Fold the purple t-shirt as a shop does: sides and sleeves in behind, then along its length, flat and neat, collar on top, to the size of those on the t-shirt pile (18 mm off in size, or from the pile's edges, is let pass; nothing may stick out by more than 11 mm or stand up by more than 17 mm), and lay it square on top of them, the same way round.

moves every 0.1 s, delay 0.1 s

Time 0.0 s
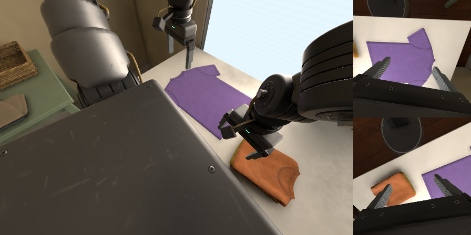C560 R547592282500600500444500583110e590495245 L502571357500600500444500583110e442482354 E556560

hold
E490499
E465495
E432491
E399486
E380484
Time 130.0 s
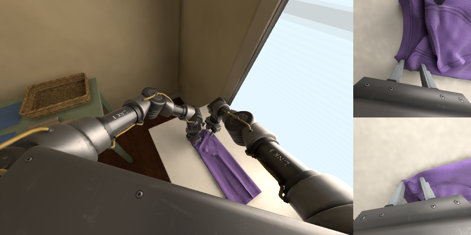C554 R560693355496600492546495411040e561593305 L529693337508600500546496412040e474588332 E514554

L500504500
hold
hold
R500503501500500500513 L499503501500500500513
R499503503 L498503503
R498502504 L498502504
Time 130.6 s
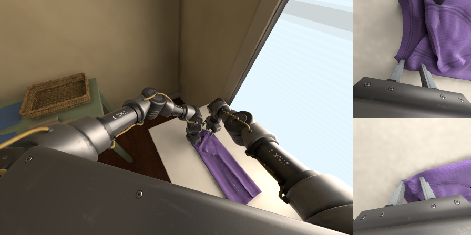C554 R559693355496600493546496411051e560592305 L529693337508600501546497411045e474588332 E514554

L497502504
R498501502
L498502502
R499501501500500500500
hold
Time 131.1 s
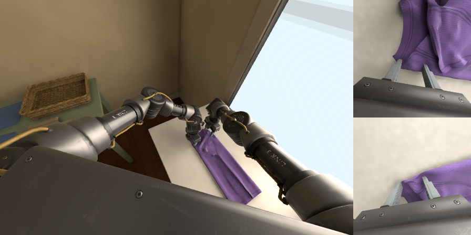C554 R559693356496600492546495411053e559593305 L528693338508600501546497411053e473588332 E514554

hold
R500495500e509491505 L499496501
R500489500e517483509 L498489501500501501500
R500481500 L498481501
R499477500 L499477500
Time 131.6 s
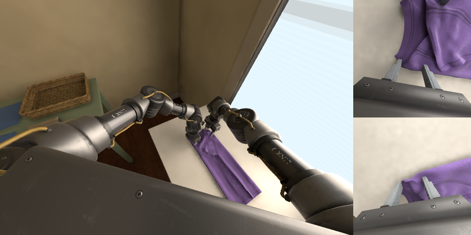C554 R559691355496600492546495411053e565588307 L528690337508600501546497411053e473585333 E514554

R499475500 L500478499
R499479499 L500481499499500500500
R499487499 L499489499
hold
hold
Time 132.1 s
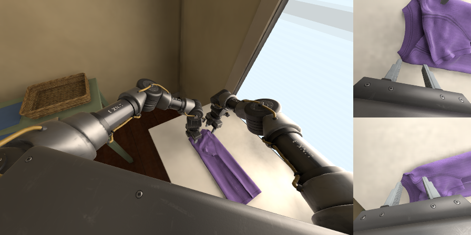C554 R558682355496600492546495411053e574580310 L527683337507600500546496411053e471581335 E514554

R500500500
hold
R502500499500500500497
R504501498
R506502497501500500500
R508504496502500500497
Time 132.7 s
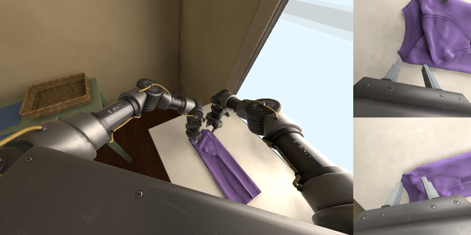C554 R560683355496600492546495411050e576580309 L528683337507600500546496411053e471581335 E514554

R508506496502500501500
R507507497502500501497
R505509498
R502510499501500500497
R501511499
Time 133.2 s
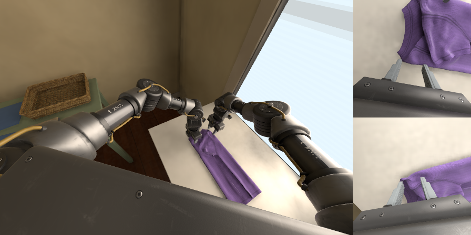C554 R562686354495600495546498411041e580582308 L527683337507600500546496411053e471581335 E514554

R500512500500500500497
R500513500
R499513500500500500497
R500509500
R500505500500500500497
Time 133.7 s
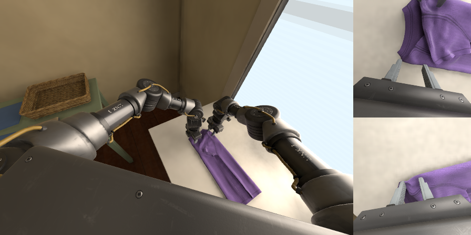C554 R562692353495600495546498411035e575587307 L527683337507600500546496411053e471581335 E514554

hold
R500500500500500500497
hold
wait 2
R500500500500500500514
R499501502
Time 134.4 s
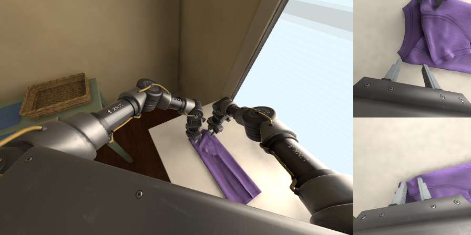C554 R562692353495600495546498411029e574587307 L528683337507600500546496411053e471581335 E514554

R498502504
R497502504
R498501503
R499501501
hold
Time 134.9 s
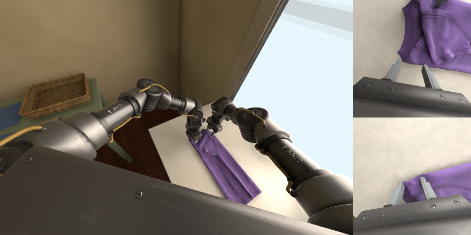C554 R562693355495600495546498411043e569589306 L528683337507600500546496411053e471581335 E514554

hold
hold
hold
R500502500
R500503500
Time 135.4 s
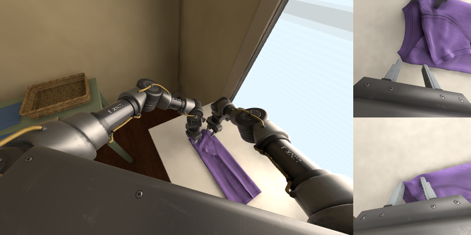C554 R562693355495600495546498411043e569589306 L528683337507600500546496411053e471581335 E514554

R499504500
R500503500
hold
hold
hold
R499502501500500500509
